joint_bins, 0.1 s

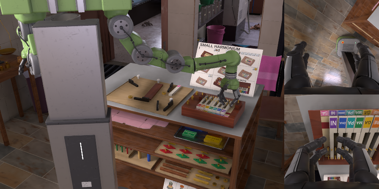R joints 82 33 23 37 142 115 2, 157 -754 884, 0 -1 -100, 53 85 -1, 24, tips 19 -20 147, 18 20 146, -18 20 146, -18 -20 146. L joints 26 -35 92 60 70 -160 135, 398 348 1011, 0 0 -100, 0 -100 0, 126, tips 18 74 147, 18 -74 147, -18 -74 147, -18 74 147. Torso joints 769. Base. Camera -1350 -281 1715, 89 0 -45, -2 -100 -4

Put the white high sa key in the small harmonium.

128 127 129 128 127 129 127 53 128 126 128 128 131 128 128 130 128 128 126 128 128 128 128 128 128 128 128 255 128 128 128 128 128 128 128 128 128 128 128 128 128 128 128 128
